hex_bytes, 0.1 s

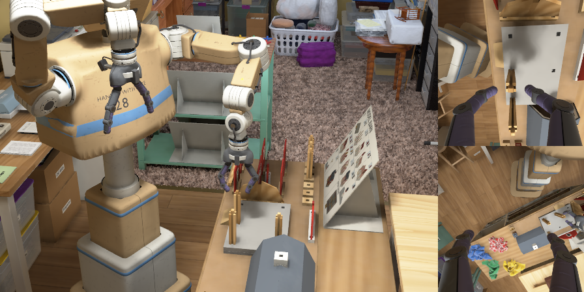R -231 647 1401, 0 100 0, 62 0 78, 126, tips 0 -74 146, 0 74 147. L 44 1019 1668, -2 100 0, 99 2 -16, 48, tips 0 32 145, 0 -32 146. Base. Camera 1181, -1 46 89, 100 1 0

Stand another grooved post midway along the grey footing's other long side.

8017FC80180080080000080080080080080080085F8447648008008009EB800800800800800800800800800
